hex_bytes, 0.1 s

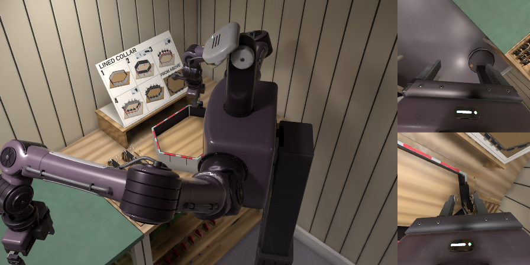R -10 1159 1525, 8 95 30, 23 -31 92, 44. L -373 845 534, 0 100 0, 17 0 99, 110. Base. Camera 1313, 0 67 75, 100 0 0

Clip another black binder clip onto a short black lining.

8037FF81C81380A803C9D800800800800800800000800800800
